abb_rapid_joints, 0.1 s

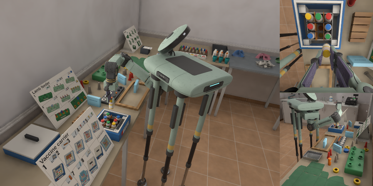R joints -28 115 -68 107 -59 102 14, 234 411 177, 0 0 -100, 77 64 0, 21. Torso joints 599. Base. Camera -791 899 949, 69 -49 -53, -54 -84 7
MoveAbsJ [-27.7,115.3,-67.8,107.2,-58.9,101.7,13.6], vmax, fine, tool0;
g_MoveTo 21.0;
Set_torso [599.3];
Set_base [0.0,0.0,0.0];

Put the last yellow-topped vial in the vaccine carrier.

MoveAbsJ [-33.4,116.6,-70.4,106.0,-58.8,99.2,17.3], vmax, fine, tool0;
g_MoveTo 13.3;
